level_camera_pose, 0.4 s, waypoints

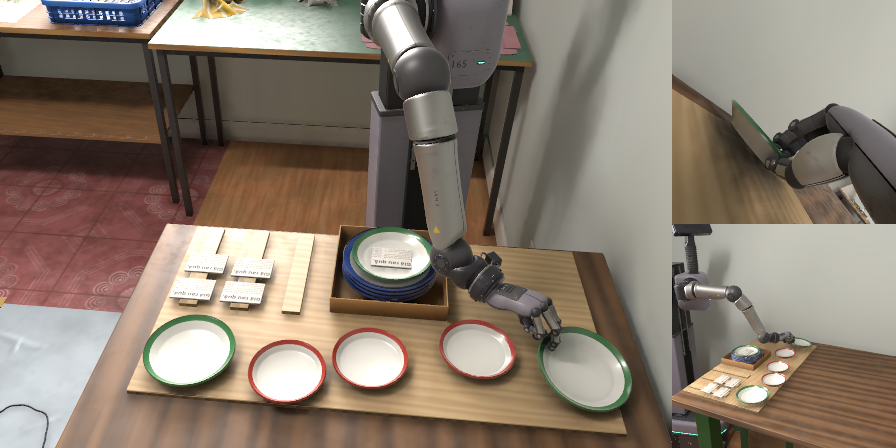R 340 751 650, 47 76 -44, 56 -65 -52, 0, tips 12 33 103, 19 44 105, 4 45 105, -9 36 47. Base. Camera 796, 0 62 78, 100 -1 0
R585688412547576456556435448000t500500500i500500500m500500500r500500500 B500500500

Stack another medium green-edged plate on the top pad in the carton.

R585675411560558445542419460000t502515494i498491496m500490494r500500501
